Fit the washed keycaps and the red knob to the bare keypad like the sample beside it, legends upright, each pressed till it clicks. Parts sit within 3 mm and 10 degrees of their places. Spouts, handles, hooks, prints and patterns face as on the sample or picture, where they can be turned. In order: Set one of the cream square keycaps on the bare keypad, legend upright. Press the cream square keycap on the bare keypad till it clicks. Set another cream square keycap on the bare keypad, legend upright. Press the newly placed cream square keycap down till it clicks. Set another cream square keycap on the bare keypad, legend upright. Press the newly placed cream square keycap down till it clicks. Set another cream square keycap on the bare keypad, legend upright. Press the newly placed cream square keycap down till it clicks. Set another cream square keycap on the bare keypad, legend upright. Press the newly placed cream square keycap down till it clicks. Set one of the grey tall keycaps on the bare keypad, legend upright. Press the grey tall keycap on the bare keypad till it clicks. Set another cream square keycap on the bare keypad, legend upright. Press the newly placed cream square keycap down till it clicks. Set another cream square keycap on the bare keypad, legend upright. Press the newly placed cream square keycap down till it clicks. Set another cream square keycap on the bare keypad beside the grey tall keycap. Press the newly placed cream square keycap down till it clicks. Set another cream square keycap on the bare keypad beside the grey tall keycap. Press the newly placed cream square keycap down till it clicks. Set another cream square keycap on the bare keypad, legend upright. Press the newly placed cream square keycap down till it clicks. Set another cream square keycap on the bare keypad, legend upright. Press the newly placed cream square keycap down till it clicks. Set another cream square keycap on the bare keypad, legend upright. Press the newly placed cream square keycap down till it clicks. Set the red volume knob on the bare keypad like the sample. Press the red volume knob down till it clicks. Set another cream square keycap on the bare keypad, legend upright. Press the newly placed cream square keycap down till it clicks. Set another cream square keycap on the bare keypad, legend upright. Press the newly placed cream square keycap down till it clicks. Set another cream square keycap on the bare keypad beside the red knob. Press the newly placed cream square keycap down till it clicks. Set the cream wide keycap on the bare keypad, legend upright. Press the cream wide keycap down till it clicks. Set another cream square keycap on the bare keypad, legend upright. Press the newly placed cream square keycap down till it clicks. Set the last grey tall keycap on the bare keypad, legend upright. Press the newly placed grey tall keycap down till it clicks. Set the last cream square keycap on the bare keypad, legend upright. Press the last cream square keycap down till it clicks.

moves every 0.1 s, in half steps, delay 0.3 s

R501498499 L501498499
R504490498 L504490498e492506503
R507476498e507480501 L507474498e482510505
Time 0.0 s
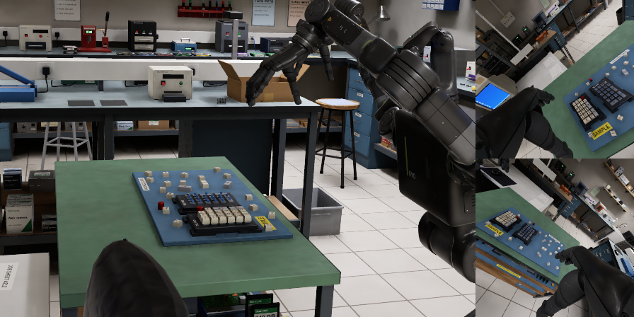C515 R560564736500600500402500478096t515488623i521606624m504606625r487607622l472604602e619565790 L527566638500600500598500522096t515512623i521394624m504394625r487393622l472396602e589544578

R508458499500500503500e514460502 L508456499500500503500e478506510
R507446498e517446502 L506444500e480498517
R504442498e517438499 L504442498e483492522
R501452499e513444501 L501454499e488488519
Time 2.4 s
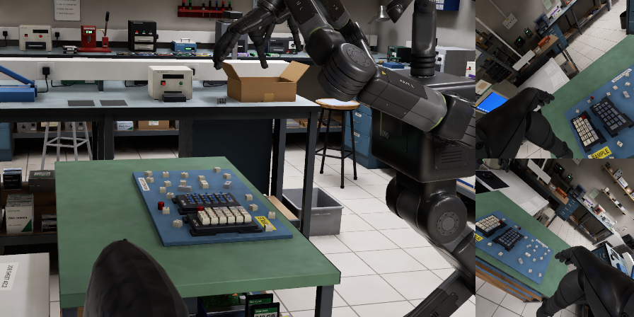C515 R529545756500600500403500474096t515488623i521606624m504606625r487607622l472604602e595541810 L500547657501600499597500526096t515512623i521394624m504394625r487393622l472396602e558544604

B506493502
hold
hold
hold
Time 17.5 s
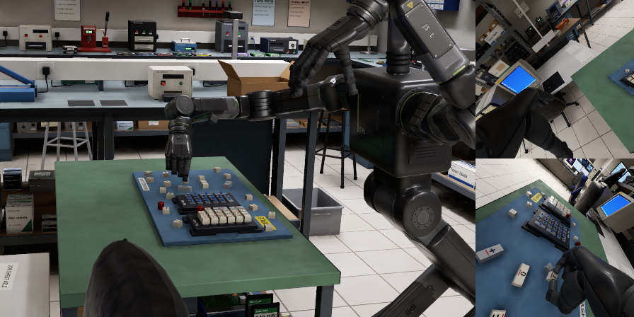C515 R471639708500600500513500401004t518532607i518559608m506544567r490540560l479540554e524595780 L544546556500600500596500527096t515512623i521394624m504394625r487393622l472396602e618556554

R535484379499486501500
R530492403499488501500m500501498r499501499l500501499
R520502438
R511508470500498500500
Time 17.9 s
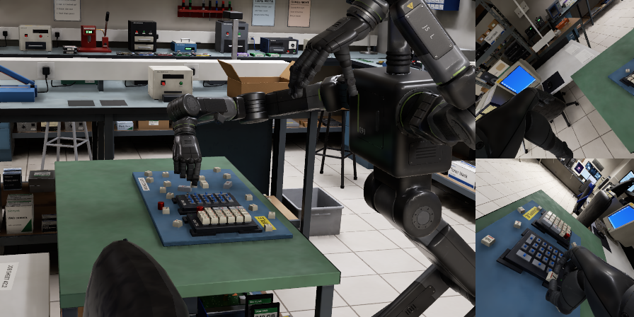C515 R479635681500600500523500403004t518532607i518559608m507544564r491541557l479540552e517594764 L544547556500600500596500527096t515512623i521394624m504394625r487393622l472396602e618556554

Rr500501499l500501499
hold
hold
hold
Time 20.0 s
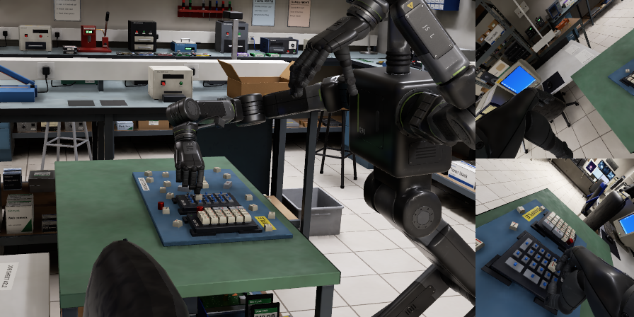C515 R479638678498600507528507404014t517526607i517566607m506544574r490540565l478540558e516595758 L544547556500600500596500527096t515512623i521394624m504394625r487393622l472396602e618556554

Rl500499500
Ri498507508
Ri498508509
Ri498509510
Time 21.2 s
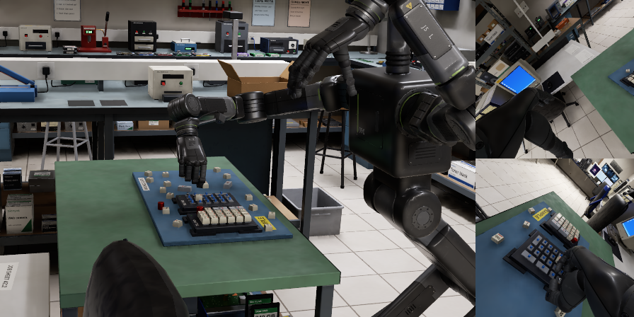C515 R481636693497600506536507407006t518532605i518563607m507544572r490540564l479539557e519594770 L544547556500600500596500527096t515512623i521394624m504394625r487393622l472396602e618556554

R521508636497482497500
R521508636497482497500
R522512637497480497500
R524512636497480497500
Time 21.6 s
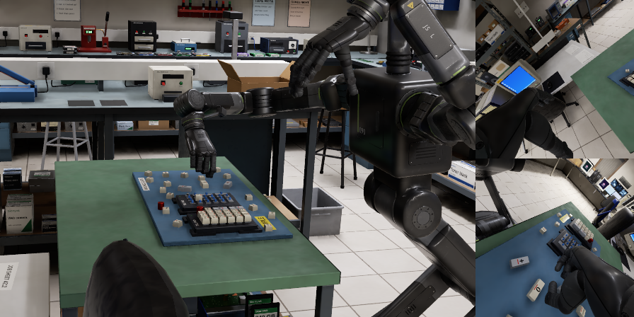C515 R485637721497600503548504412011t517528606i518566608m507543574r490540566l479539559e529592789 L544546556500600500596500527096t515512623i521394624m504394625r487393622l472396602e618556554

R522512632498482496500 L501498501
R519512621498482496500
R514512595500486497500
R510512565499490499500
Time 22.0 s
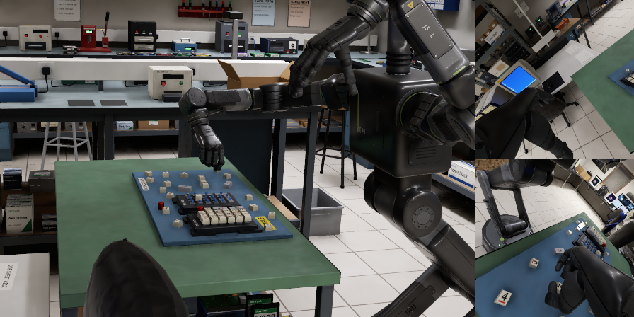C515 R489640748498600501559502420011t517528606i518566608m507543575r490540566l479539559e539590801 L544546556500600500596500527096t515512623i521394624m504394625r487393622l472396602e618556554

R506516532e507494507
R504524514
R502522504
R501514499
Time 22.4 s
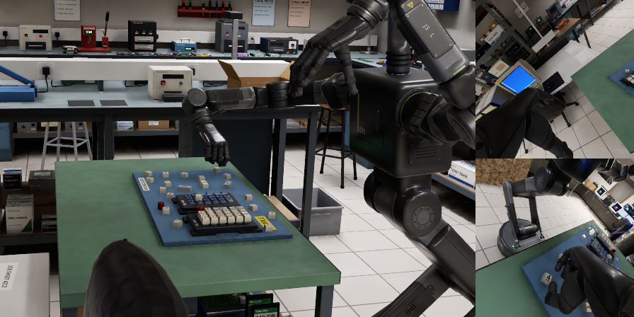C515 R492643763500600499565500424011t517528606i518566608m507543575r490540566l479539559e544589805 L544546556500600500596500527096t515512623i521394624m504394625r487393622l472396602e618556554

hold
hold
hold
hold
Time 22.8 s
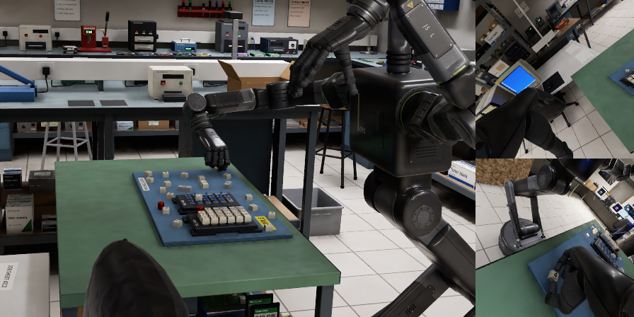C515 R492646763500600499565500424011t517528606i518566608m507543575r490540566l479539559e544589805 L544546556500600500596500527096t515512623i521394624m504394625r487393622l472396602e619556554

hold
R500498500
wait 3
Rt500505500i500495500
hold
Ri501495500
Ri501494500
Rt500498500i500499499
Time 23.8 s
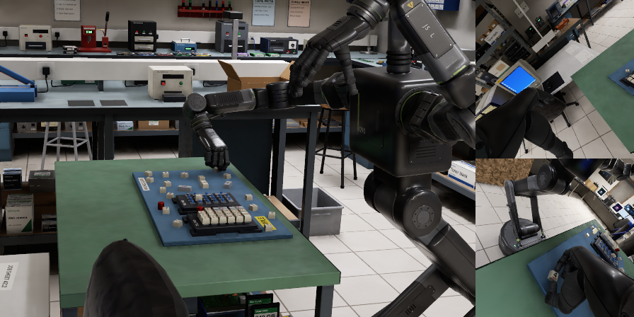C515 R492646763500600499565500424007t517531606i518562608m507543575r490540566l479539559e544589805 L544546556500600500596500527096t515512623i521394624m504394625r487393622l472396602e619556554

Rt500499499i500497498m500500499r500500499
Rt501503498i501496497m500500497r500500497l500501498
Rt501505497i501495497l501500497
R500498500i501496498m500500497r500500497l501501497
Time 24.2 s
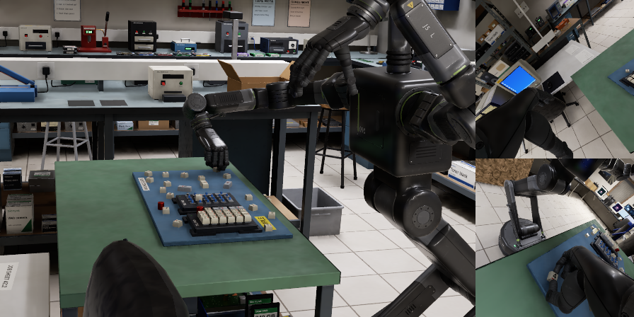C515 R492646763500600499565500424006t517531606i518560608m507543574r490540566l479539559e544589805 L544546556500600500596500527096t515512623i521394624m504394625r487393622l472396602e619556554

R500494497t500506497i501493497m500500497r500500497l501501498
R500488484500510500500t500505498m500500497l501500498
R502482464500522500500m500500497r500500497l500500498
R502480440500538500500m500500497l500500498
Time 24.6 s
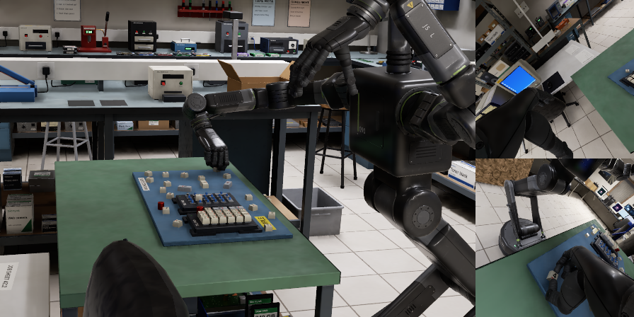C515 R491645763500600499565500424005t518532606i518560608m507544570r490540562l479540556e543589805 L544546556500600500596500527096t515512623i521394624m504394625r487393622l472396602e619556554

R501478418499552501500m500500497r500500497l500500498
R501478402499560501500
R502482398500564500500m500500497r499501498l500501498
R504484396500566500500
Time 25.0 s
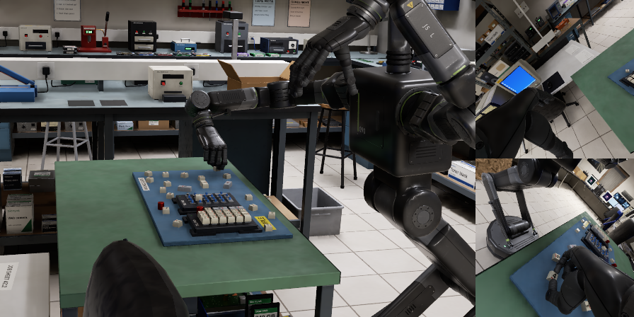C515 R491642752499600500545500411005t518532607i518560608m507544567r491540559l479540554e545589806 L544546556500600500596500527096t515512623i521394624m504394625r487393622l472396602e619556554

R504486396499566501500e496494499
R502486395499566501500t499506497m500501498r500501499l500501499
R502488395499566501500
R502488392497568500500
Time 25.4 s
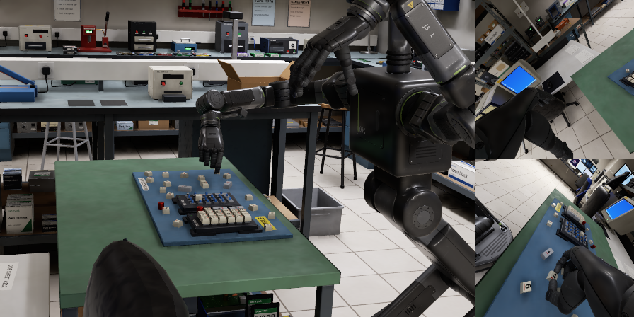C515 R492639731500600501501501400005t518532607i518560608m507544564r490541557l479541552e545588807 L544546556500600500596500527096t515512623i521394624m504394625r487393622l472396602e618556554

R503488394497568500500r500501499
R502488395499566501500
R502488395499566501500
R501490394499568501500
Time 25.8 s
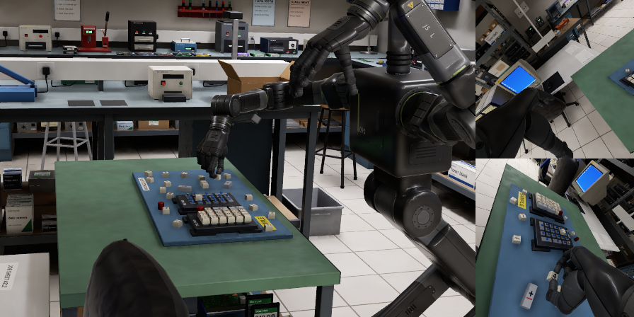C515 R493637709500600501455501411005t518532607i518560608m507545562r490542556l478542551e538591800 L544546556500600500596500527096t515512623i521394624m504394625r487393622l472396602e618556554

R501490394499570501500
R501494399499566501500e440526369
R500498409499560501500
R501502429500548500500
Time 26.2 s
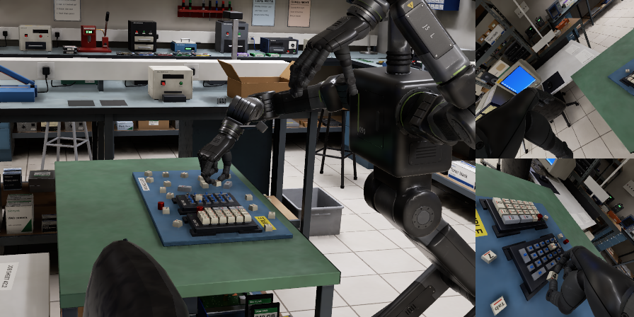C515 R493635687500600500420500440005t518532607i518560608m507545562r490542556l478542551e525598780 L544547556500600500596500527096t515512623i521394624m504394625r487393622l472396602e618556554

R503506454500532500500
R503506479499516501500
R502504494499506501500
R501500501
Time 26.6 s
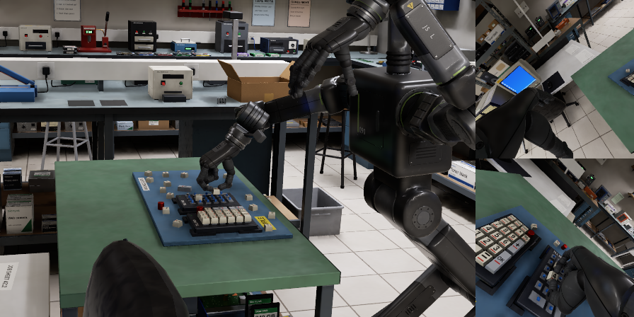C515 R493636672500600500404500471005t518532607i518560608m507545562r490542556l478542551e518601758 L544547556500600500596500527096t515512623i521394624m504394625r487393622l472396602e618556554

hold
hold
R500512503501498499500t500504498i501495498
R502522504t500501499i500498499
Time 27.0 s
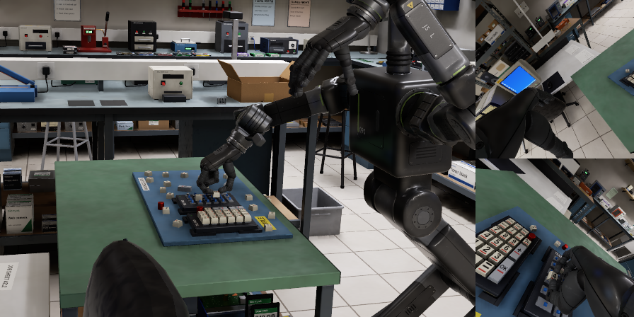C515 R493636671499600500404499473005t518532607i518560608m507545562r490542556l478542551e518602756 L544546556500600500596500527096t515512623i521394624m504394625r487393622l472396602e618556554

R503518505t500499500i500501500
R502504504t500498500
Rt500497500i500502500
R500496503t500497500i500503500
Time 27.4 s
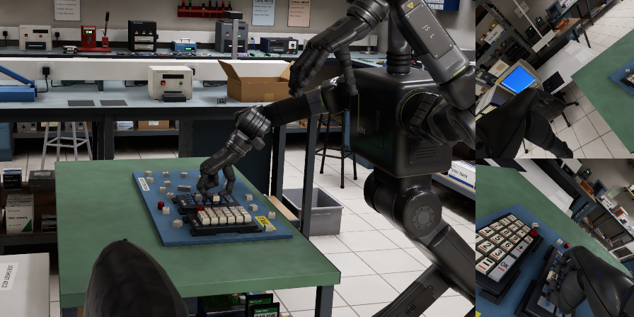C515 R493639671500600500404500473005t518532606i518560608m507545562r490542556l478542551e519604757 L544547556500600500596500527096t515512623i521394624m504394625r487393622l472396602e618556554

R507482504500498497500t500495500i499507500m500499504r500500503l500498502
R515470508501498496500t500497500m500499506r500499504l501497503
R525476514501500493500r500497504l500498505
R534494516502500489500i500501499m500500506r500499505
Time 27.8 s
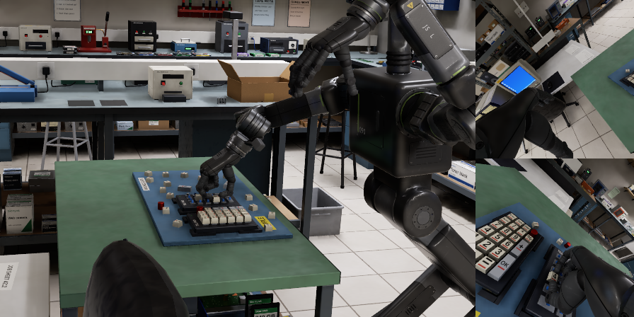C515 R494639671501600501404501472011t517528606i518564608m507544563r490542556l478541551e519603757 L544547556500600500596500527096t515512623i521394624m504394625r487393622l472396602e618556554

R526506513502500491500m500500506l500500502
R510510506r500500504l501500502
R503520503r500500502
R500528503500500497500r500500502l501500502e503506503
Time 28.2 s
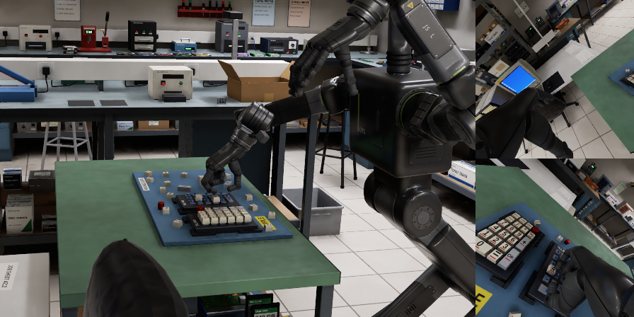C515 R499637674506600502404507472014t518526606i517568608m507543571r490541562l478539556e519603758 L544547556500600500596500527096t515512623i521394624m504394625r487393622l472396602e618556554

R500532503i500500501m499500501r500500502l500500502
R503540503
R506540502i499503505m500500501
hold
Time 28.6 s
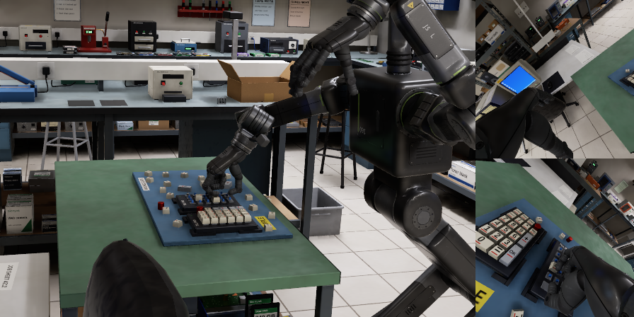C515 R498639674506600501404506472013t518526606i518565604m507543574r490540565l479539558e519603759 L545546556500600500596500527096t515512623i521394624m504394625r487393622l472396602e618556554

Ri498506509
Ri498507510
Ri498508511
R507518504505500491500i498506507
R502486507506502490500t500503499i499503505m500500499r500500499
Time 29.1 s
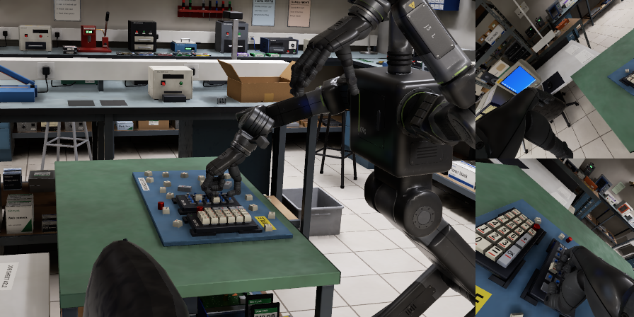C515 R498640674504600500404504473012t518527606i518564602m507543574r490540566l479539559e520604759 L545546556500600500596500527096t515512623i521394624m504394625r487393622l472396602e618556554

R471476520507512493500t500506498i500499502m500500497r500500497l501501498
R426480538504526496500t500507498i500495499
R397494553501538496500t500499501i500499500m500500501r500500501l500500501
R386508559500542494500e496484507
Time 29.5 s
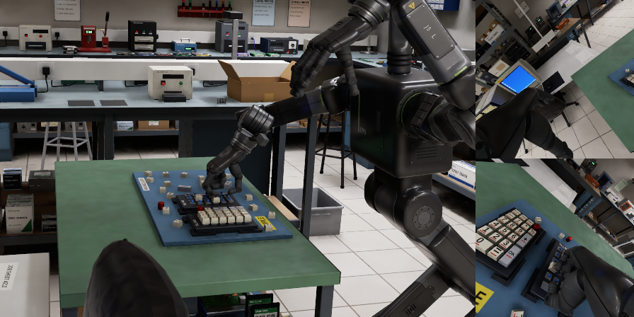C515 R495637676508600502403508478009t518530605i518565607m507543573r490540564l479539558e519603758 L544547555500600500596500527096t515512623i521394624m504394625r487393622l472396602e618556554

R389516556500542497500
R397518550500538500500
R417518539500530500500
R445516529500520500500
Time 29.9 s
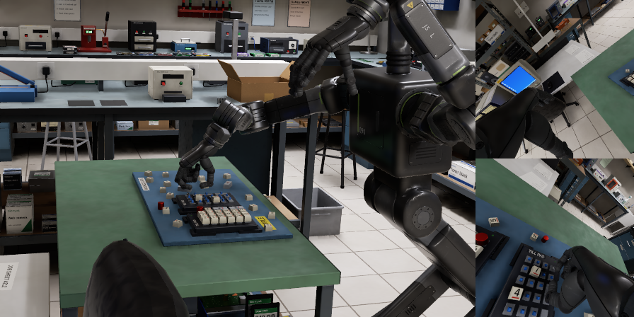C515 R474639686512599500401512504011t518529606i517565607m507543574r490540566l478539560e518600760 L544546556500600500596500527096t515512623i521394624m504394625r487393622l472396602e618556554

R471518517499512501500
R491524508
R500522503
R503512500
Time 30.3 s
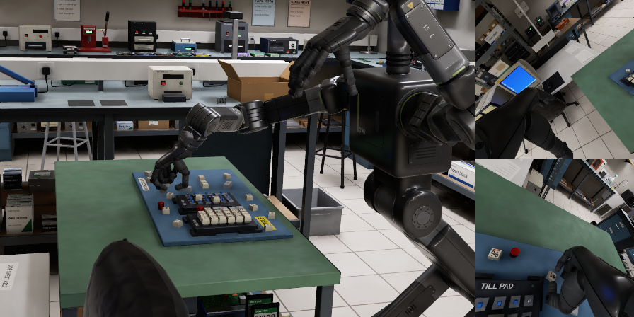C515 R461643692512599497403512520011t518528606i517565607m507543574r490540566l478539560e518600758 L544547556500600500596500527096t515512623i521394624m504394625r487393622l472396602e618556554

hold
hold
hold
hold
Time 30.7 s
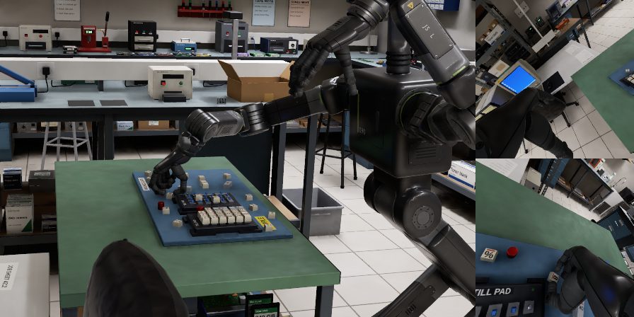C515 R461646691512599497403512520011t518528606i517565607m507543574r490540566l478539560e518602758 L544547556500600500596500527096t515512623i521394624m504394625r487393622l472396602e618556554

hold
R502498504
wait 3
R503498503505500512500
R503498503506500524500
R504500501504498520500
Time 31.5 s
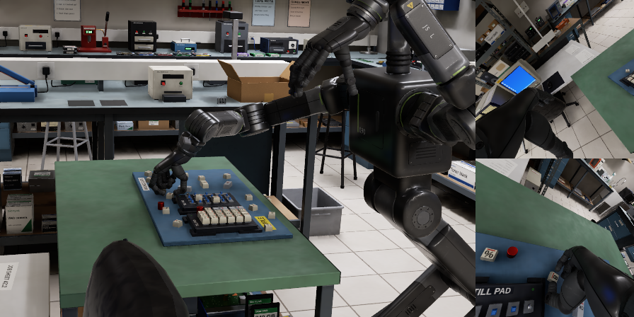C515 R462646692511599497403512520011t518528606i517565607m507543574r490540566l478539560e518602758 L544547556500600500596500527096t515512623i521394624m504394625r487393622l472396602e618556554

hold
hold
R500498503
hold
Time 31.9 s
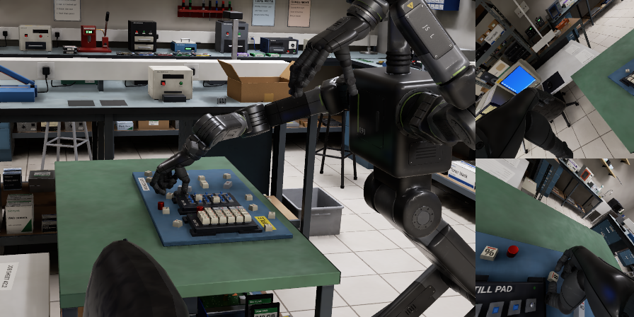C515 R461646692500600500402500520011t518528606i517565607m507543574r490540566l478539560e519603759 L544547556500600500596500527096t515512623i521394624m504394625r487393622l472396602e618556554

Rt500505500i501495500
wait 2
Ri500495500
Rt500498500i500499500
Rt500500498i500497498m500500499r500500499l500500499
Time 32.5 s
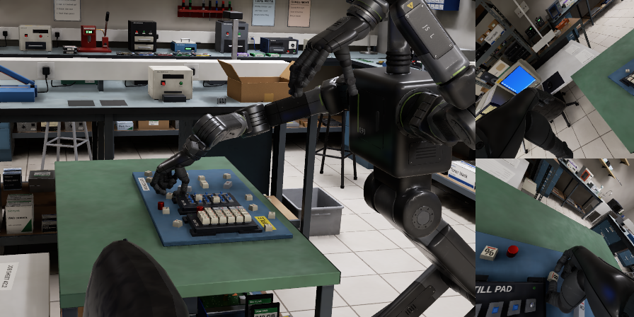C515 R461646692500600500402500519005t518532607i518561608m507543574r490540566l478539560e519603759 L544547556500600500596500527096t515512623i521394624m504394625r487393622l472396602e618556554

Rt501503497i501496497m500500497r500500497l501500497
Rt501505497
R501496501t500506498i501494498m500500497r500500497
R501492501500498500500m500500497r500500497l501500497
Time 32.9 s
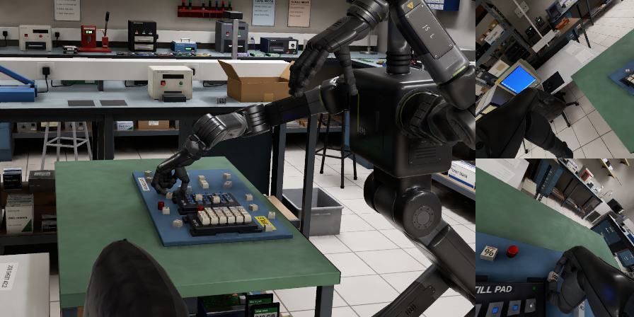C515 R461646692500600500402500519005t517531606i518560607m507543574r490540566l478539559e519603760 L544547556500600500596500527096t515512623i521394624m504394625r487393622l472396602e618556554

R508482497500486500500m500500497
R515472492499466501500t500506497m500500497r500500497e500480527
R526466486499442501500m500500497r500500497l500500498
R537468479500420500500
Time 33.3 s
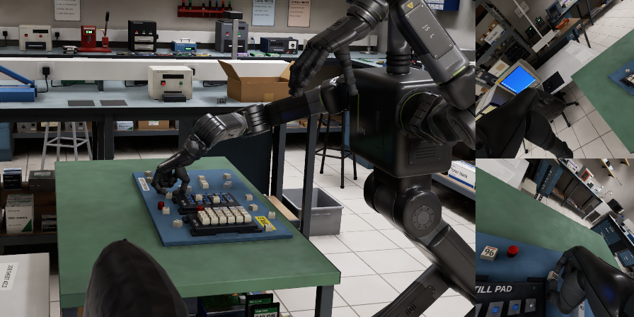C515 R462645692500600500402500518005t518532607i518560608m507543570r490540562l479539556e519602760 L544547556500600500596500527096t515512623i521394624m504394625r487393622l472396602e618556554

R544474475500406500500m500500497r500501497l500501498
R545478470500400500500
R545482470499396499500
R545484470499396499500m500501498r499501499l500501499
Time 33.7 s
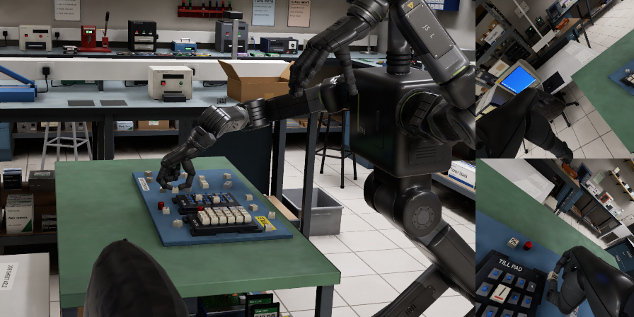C515 R467639688500600501403500474005t518532607i518560608m507544566r491540559l479539553e520598769 L544547556500600500596500527096t515512623i521394624m504394625r487393622l472396602e618556554

R544486472499398499500
R545488470499398499500
R543490469499402499500m500501499r500501499l500501499
R541494472499406499500
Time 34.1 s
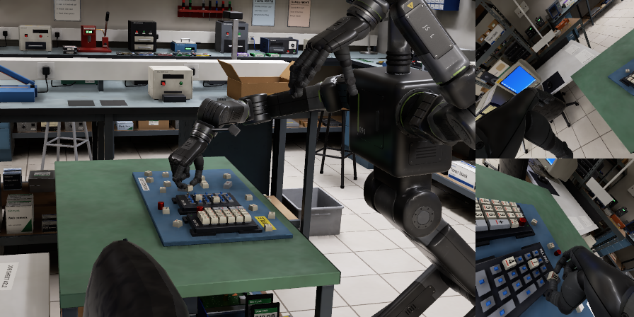C515 R476636682500600501445501416005t518532607i518560608m507544564r490541557l479541552e521595773 L544547556500600500596500527096t515512623i521394624m504394625r487393622l472396602e618556554

R533500478497424500500e484500454
R522506487497448500500
R512508495500472500500
R507506501
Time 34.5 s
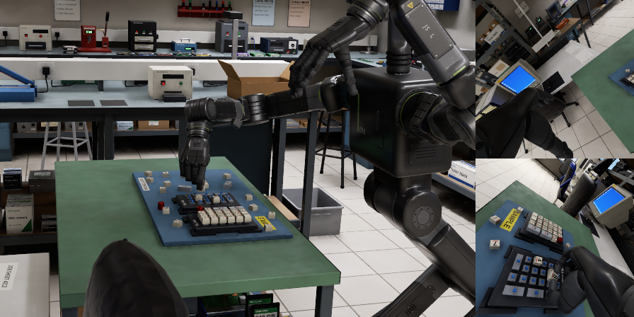C515 R485635675500600500509500400005t518532607i518560608m507545562r490542556l478542551e518596764 L544547556500600500596500527096t515512623i521394624m504394625r487393622l472396602e618556554

hold
hold
hold
R499512501t500503498i501496498
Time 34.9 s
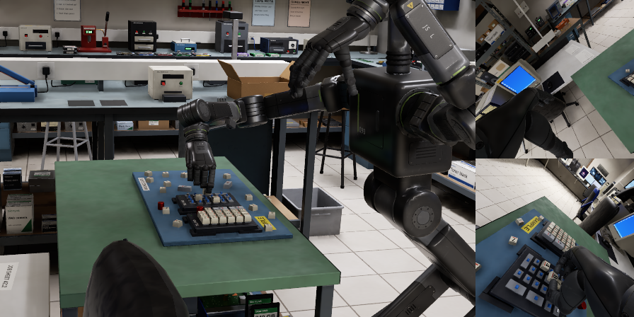C515 R487636674500600500527500404005t518532607i518560608m507545562r490542556l478542551e517596762 L544547556500600500596500527096t515512623i521394624m504394625r487393622l472396602e618556554

R499524501500498500500t500500499i500499500
R500520503t500499500i500501500
Rt500498500i500502500
R500498503t500497501i500503500
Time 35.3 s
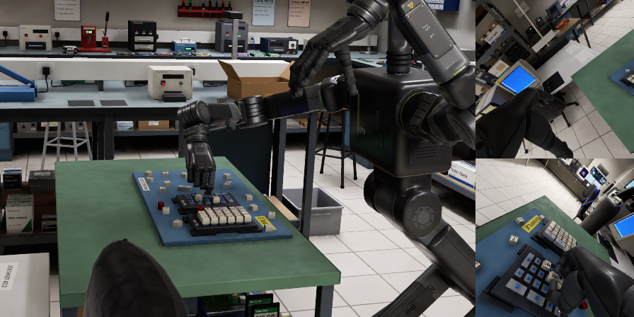C515 R487639674500600500527500404006t518532606i518560608m507545562r490542556l478542551e518597761 L544547556500600500596500527096t515512623i521394624m504394625r487393622l472396602e618556554

R500494503t500496500i499503500
R499480507501500501500t500496500i499506500m500499504r500500503l500499503
R495468514504500501500m500498507r500499504
R490476526509500502500m500499508r500498508l501498506
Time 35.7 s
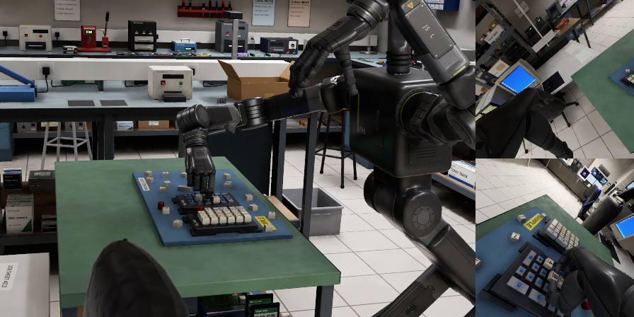C515 R487640674500600500527500404010t518529607i518563608m507545562r490542556l478542551e518598761 L544547556500600500596500527096t515512623i521394624m504394625r487393622l472396602e618556554

R488494535510500504500m500499507l500499504
R490506526m500500505l500500503
R497512513t499500500r500500502l500500502
R500520503503500500500r500500502
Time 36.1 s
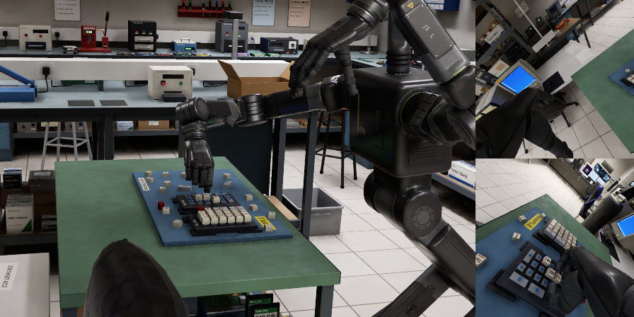C515 R485636678498600505527506404014t518526607i517568608m507544571r490540563l479540556e517595763 L544547556500600500596500527096t515512623i521394624m504394625r487393622l472396602e618556554

R501528501
R501534501l500500501
R502542504504500501500
R501540508
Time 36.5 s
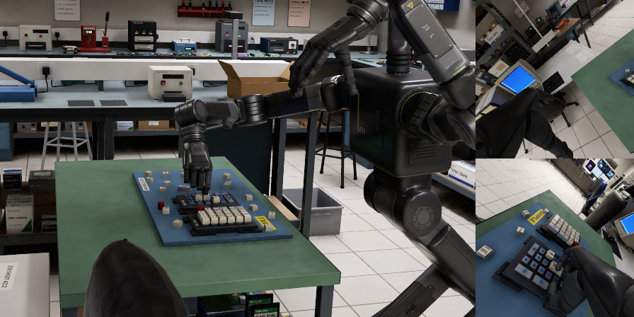C515 R484639679498600506527507404013t517526607i518566606m507543574r490540566l478540558e517596763 L545546556500600500596500527096t515512623i521394624m504394625r487393622l472396602e618556554

Ri498505507m499500501l501499501
Ri498507509
Ri497508510
Ri497510511
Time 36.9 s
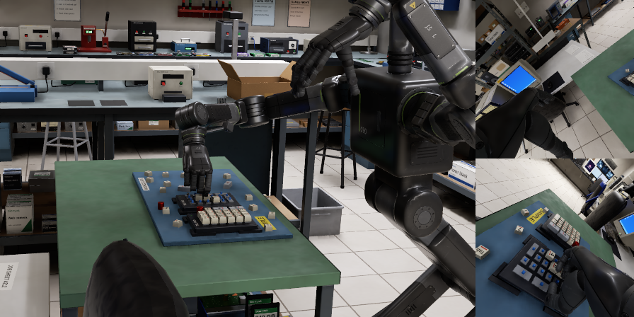C515 R484640678497600505527506404012t517526607i519563601m507543574r490540566l478540559e518597762 L545546556500600500596500527096t515512623i521394624m504394625r487393622l472396602e618556554

R502518510t500501500i498506507
R506488505t501504499i499503505m500500499r500500499l500500499e496484502
R523474483506502500500t501506498i500499502m500500497r500500497l500500497e493480496
R551472452500502500500t501507498i501495499l501500497
